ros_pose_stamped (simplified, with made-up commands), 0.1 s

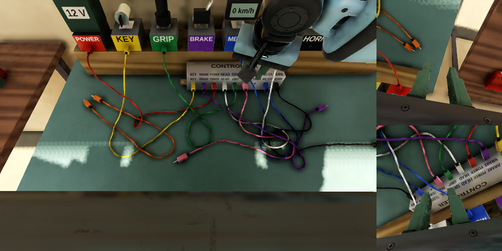R 525 -157 147, 33 -9 -94, 35 94 3, 27. L 441 402 200, 31 -1 -95, 1 100 -1, 27. Base. Head 0 60. Camera 192 0 461, 50 0 -87, 0 -100 0
right_pose: {position: {x: 0.5247, y: -0.1570, z: 0.1472}, orientation: {x: 0.179, y: 0.969, z: -0.015, w: 0.172}}
right_gripper: {position: 0.0272}
left_pose: {position: {x: 0.4407, y: 0.4020, z: 0.1999}, orientation: {x: 0.006, y: 0.987, z: -0.005, w: 0.158}}
left_gripper: {position: 0.0272}
base: {forward: 0.0000, left: 0.0000, turn_left: 0.000}
head: {pan: 0.002, tilt: 1.051}

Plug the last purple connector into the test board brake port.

right_pose: {position: {x: 0.5223, y: -0.2085, z: 0.1473}, orientation: {x: 0.254, y: 0.954, z: -0.026, w: 0.157}}
left_pose: {position: {x: 0.4408, y: 0.4019, z: 0.1996}, orientation: {x: 0.006, y: 0.987, z: -0.005, w: 0.158}}
base: {forward: 0.0002, left: 0.0001, turn_left: 0.000}
